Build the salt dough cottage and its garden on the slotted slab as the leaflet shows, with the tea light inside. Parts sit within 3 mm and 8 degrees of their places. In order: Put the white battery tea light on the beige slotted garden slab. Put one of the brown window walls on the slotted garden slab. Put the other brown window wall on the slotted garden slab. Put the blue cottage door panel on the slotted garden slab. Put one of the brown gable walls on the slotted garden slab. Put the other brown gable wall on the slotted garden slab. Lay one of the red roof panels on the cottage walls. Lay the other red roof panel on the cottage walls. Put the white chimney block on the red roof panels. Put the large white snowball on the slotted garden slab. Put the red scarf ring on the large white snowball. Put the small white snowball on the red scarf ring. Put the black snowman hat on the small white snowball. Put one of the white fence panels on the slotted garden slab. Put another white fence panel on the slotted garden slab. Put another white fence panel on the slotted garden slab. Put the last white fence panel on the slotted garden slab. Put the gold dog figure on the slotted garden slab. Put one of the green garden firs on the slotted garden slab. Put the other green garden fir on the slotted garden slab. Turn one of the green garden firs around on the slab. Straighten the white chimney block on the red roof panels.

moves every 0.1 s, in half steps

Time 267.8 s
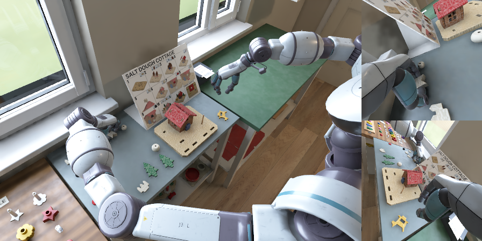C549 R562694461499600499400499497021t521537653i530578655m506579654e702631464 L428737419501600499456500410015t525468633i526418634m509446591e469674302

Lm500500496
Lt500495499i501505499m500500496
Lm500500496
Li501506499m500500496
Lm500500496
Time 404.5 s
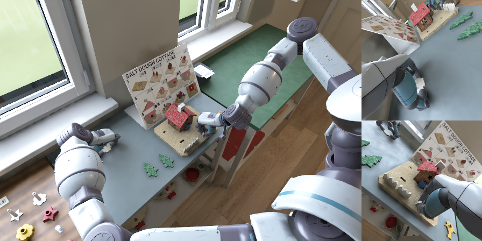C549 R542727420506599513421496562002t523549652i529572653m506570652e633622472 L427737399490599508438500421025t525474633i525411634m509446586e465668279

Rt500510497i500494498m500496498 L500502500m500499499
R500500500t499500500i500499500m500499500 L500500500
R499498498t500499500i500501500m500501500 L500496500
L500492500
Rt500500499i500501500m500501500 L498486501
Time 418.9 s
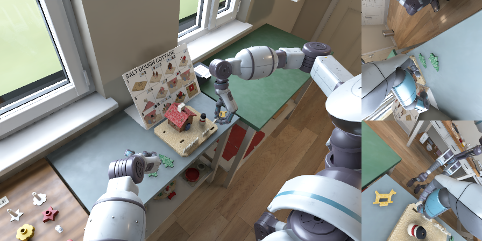C549 R558717435471596496573520434002t523549652i530572653m506570652e658648473 L470708375463549579412453487033t523479638i524405640m509445593e476653220

R488528495
R492514496
hold
Rt501518493
hold
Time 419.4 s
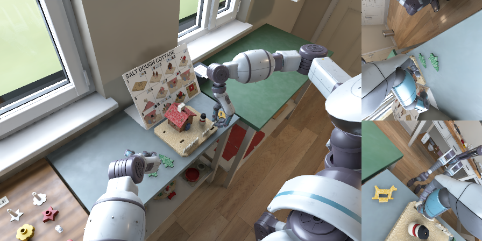C549 R556720434470595495574520436002t523549652i530572653m506570652e656650473 L470708375463549579412453487033t523479638i524405640m509445593e476653220

hold
hold
hold
R494506500500496497500
R489516499500494494500
R490524498
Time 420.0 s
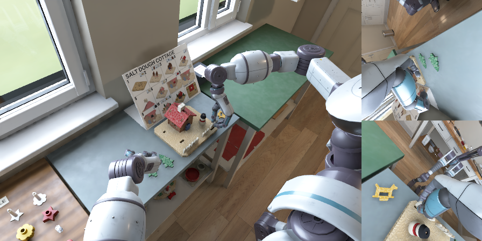C549 R555722434473596494576518438002t523549652i530572653m506570651e654651473 L470708375463549579412453487033t523479638i524405640m509445593e476653220

R494526500
R500518500500498500500
R500510500
hold
hold
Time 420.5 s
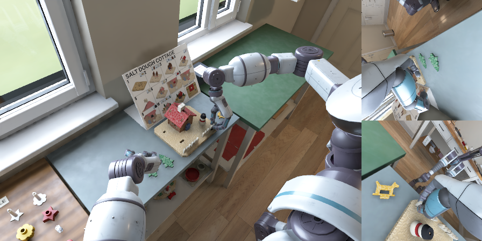C549 R555725434473596494577518438002t523549652i530572653m506570651e652653472 L470708375463549579412453487033t523479638i524405640m509445593e476653220

hold
hold
hold
R500502500
R499498498
R500498497501500502500
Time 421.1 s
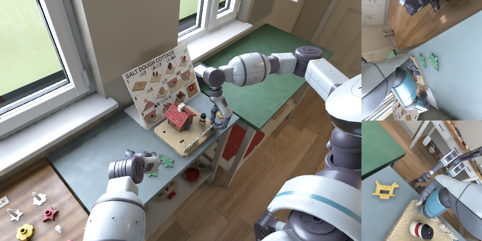C549 R554725434473596494577518438002t523549652i530572653m506570651e652653472 L470708375463549579412454487033t523479638i524405640m509445593e476653220

R503500497
R505500496500500500500
R505500496
R505500496
R504502499m501491495
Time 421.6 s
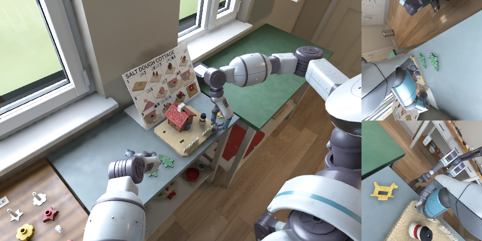C549 R555725433473596495577518438002t523548652i530572653m506570651e653653472 L470708375463549579412454487033t523479638i524405640m509445593e476653220

R506502500
R505504503
R504504505497500497500
R501506504495500494500e490496501
R494506502493500488500
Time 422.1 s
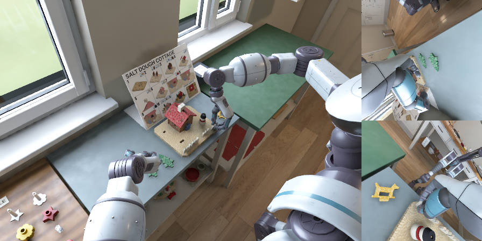C549 R556726434475597492577515438002t523548652i530571653m507570651e653653473 L470708375463549579412453487033t523479638i524405640m509445593e476653220

R490508503490500482500
R485508504492502475500
R484508503497502474500
R489506499500500482500
hold
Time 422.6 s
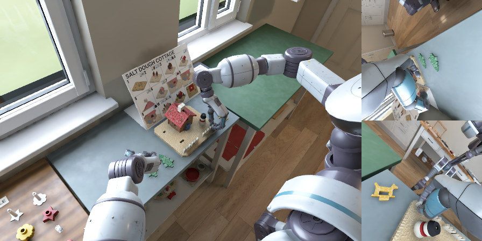C549 R554727434493599488578498437002t523548652i530571653m507570651e641654472 L470708375463549579412454487033t523479638i524405640m509445593e476653220

R500502500
hold
Rt501514495i500491496m500493496 Lt501500499i500501499
R498500501t500505499i500497499m500498499
Rt500499500i500501500m500501500
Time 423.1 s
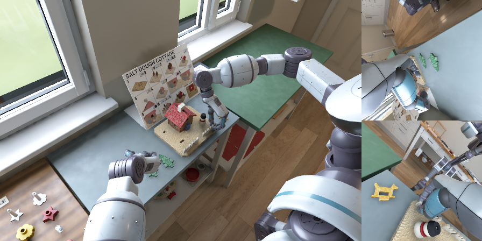C549 R554727434493599488578499437003t523547653i530572653m506570651e641654472 L470708375463549579412454487033t524479637i524406639m509445593e476653220

R497500500
Ri500501500m500501500
Rt500500499i500501500m500501500
Rt500497500i500503500m500503500
Rt500496500i500504500m500504500
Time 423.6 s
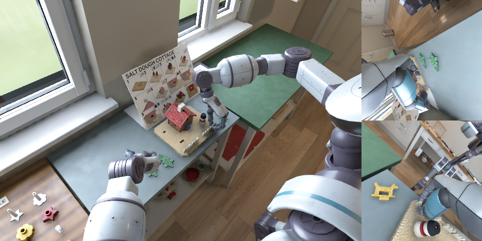C549 R554727434492599488578499437009t523545652i530575653m507573651e640654472 L470708375463549579412453487033t524479637i524406639m509445593e476653220

R501498502t500497500i500503500m500503500
R504492505t499495501i500502501m500503502
R509484511i500501501m500502502 L501498502
R517476517502504499500t499496501m499502502 L512490511499496496500
R523468525500508497500i500501500 L525480523498490491500
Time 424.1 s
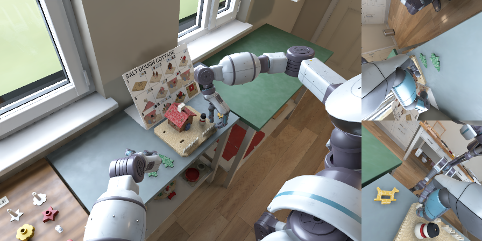C549 R555724436492599489577499437018t522539653i530578654m506577653e643653472 L471707376463549578412454487033t524479637i524406639m509445593e476653221

R528470526499518498500t499498500i500501500m500501501e542478506 L546464542496482485500
R528474526499528498500m500501501 L563452559493476480500
R528478526499534498500 L572454567492472478500
R526480525497538497500 L574462569491470476500
R526480522497540497500 L574476569492470475500
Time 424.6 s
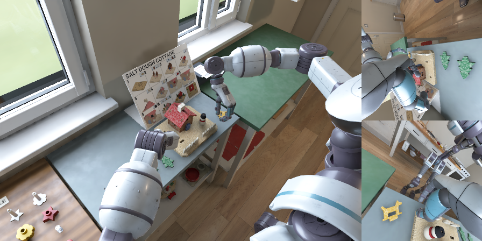C549 R563717443492599490556497417021t521537653i530578654m506579655e656649473 L488697391456562564410469468033t524479637i524406639m509445593e469658238

R526478522499540498500 L574488569492470475500e476528602
R528478524499538498500 L574500566492470475500
R528480526499538498500 L574508566492470475500
R528480524497540497500e560484494 L574516566492472475500
R528480524497540497500e562482493 L574520566492472475500
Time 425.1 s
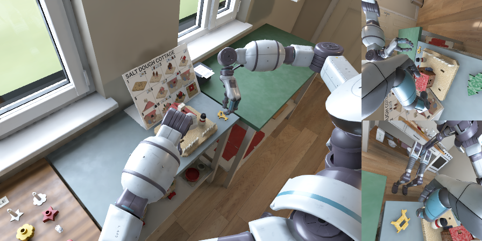C549 R570712449492599493524495403021t521537653i530578654m506579655e671646472 L507699408456576547417485447033t524479637i524406639m509445593e465667265

R528478524499538498500e560482491 L573522564491470476500
R528480524499538498500 L573524564492470478500
R528478524499538498500 L574522566493470477500
R528480524497540497500 L573524564492470475500
R528480524497540497500 L573524564491472476500e531538599
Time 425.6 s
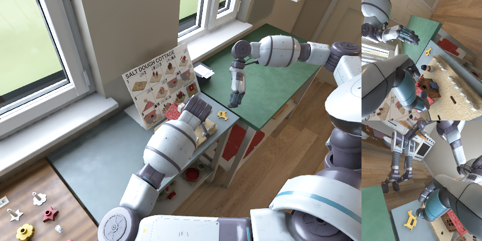C549 R577706455492600495489494401021t521537653i530578654m506579655e687643469 L526705424463588529432496426033t524479637i524406639m509445593e470680293

R524482522499536498500 L566522560493474480500e532532591
R514488514500522500500 L542512538497482487500
R507496505500508500500 L516506513
hold
hold
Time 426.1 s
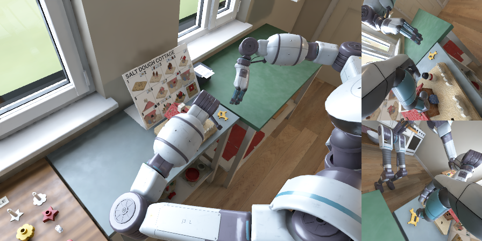C549 R580704458492600496475494403021t521537653i530578654m506579655e695641467 L533708430467592523440498420033t524479637i524406639m509445593e474684306

hold
L501500502
L503500503
hold
R500500500
hold
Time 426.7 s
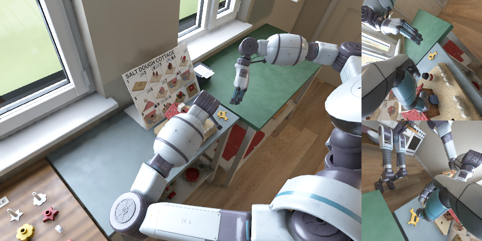C549 R580704458492600496475494403021t521537653i530578654m506579655e694641467 L534708430467592523440499420033t524479637i524406639m509445593e474684306

hold
hold
R511492509499516498500 L528510526497488490500
R521484519499532498500 L555520553492476481500
R530480527499540498500 L575528568491472476500
R530480527499540498500 L575526567491470476500
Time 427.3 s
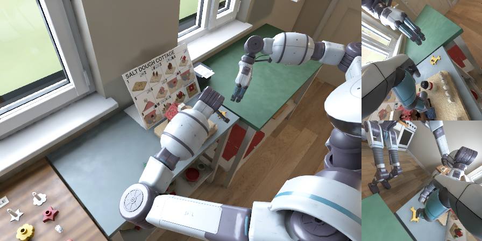C549 R583702461493600497459494409021t521537653i530578654m506579655e702640464 L543711439475596515451501413033t524479637i524406639m509445593e481690317

R528478524499540498500 L571530566491470476500
R526478522500538497500 L570532564492470478500e562534573
R528480524500538497500 L570538564493470477500e565534565
R528480524499540498500 L571540563493470477500
R528480524499540498500 L563546557493474480500
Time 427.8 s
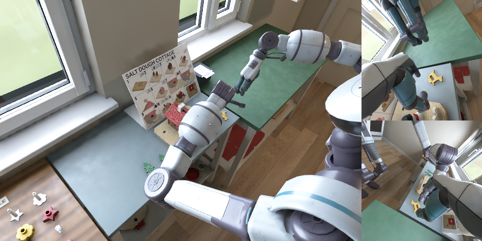C549 R590696467495600498429495429021t521537653i530578654m506579655e715636457 L562720454493600502476500403033t524479637i524406639m509445593e498699336

R526478525499538498500 L551548546494480484500
R525478523499538498500 L528544526498488491500
R526478522499540498500 L511534509
R526478522499540498500 L500518500503498500500
R526478522500538497500
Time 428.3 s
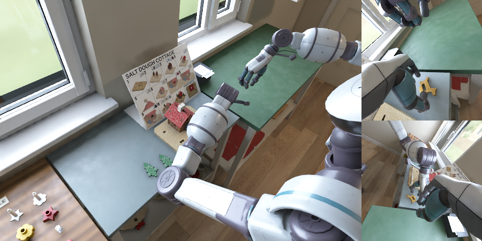C549 R597691474496600499409496459021t521537653i530578654m506579655e726634449 L570729461501600499486499401033t524479637i524406639m509445593e506705340

R526480522500538497500
R526480525499538498500
R526480525499540498500
R525478523500540497500
R526480522500538497500
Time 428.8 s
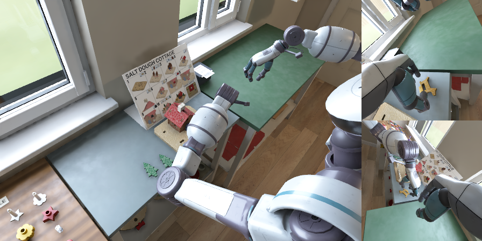C549 R604685480499600499400499493021t521537653i530578654m506579655e734632442 L570729461501600499486500401033t524479637i524406639m509445593e506705340

R526480522500536497500e524500479
R520484517499528498500e518502485
R513490512500520500500e511500488
R505496506500510500500e506498495
R501500502e502500499
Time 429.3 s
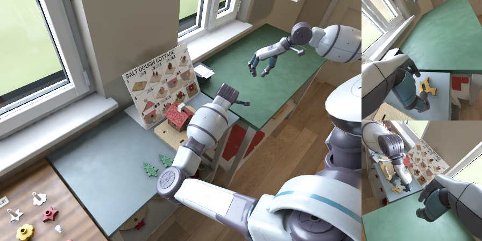C549 R609682484500600499401500515021t521537653i530578654m506579655e739631438 L570729461501600499486500401033t524479637i524406639m509445593e506705340

Re498502501
hold
hold
hold
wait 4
R499500498 L499500498
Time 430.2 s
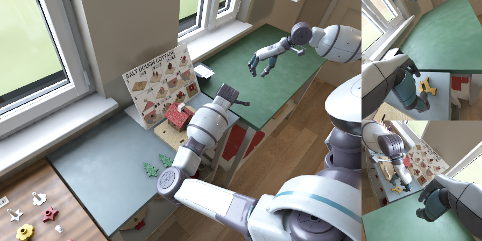C549 R608682484500600499401500515021t521537653i530578654m506579655e739632439 L570729461501600499486500401033t524479637i524406639m509445593e506706340

hold
hold
hold
L500506500
L499512498
L499520498
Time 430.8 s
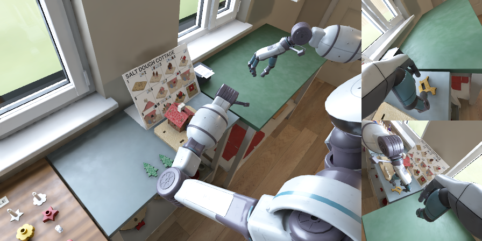C549 R608682484500600499401500515021t521537653i530578654m506579655e738632439 L569731460501600499486500401033t524479637i524406639m509445593e506706339

L499522498
L499524498
L499520498
L500516500
L500510500502502499500
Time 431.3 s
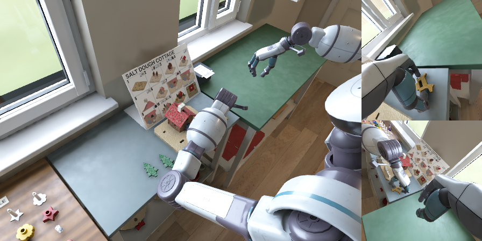C549 R608682484500600499401500515021t521537653i530578654m506579655e738632439 L569736460501600499486500401033t524479637i524406638m509445593e507708338

hold
L502504499500500500500
Lt499500501
Li500499501
L500506500t500498497i500501497
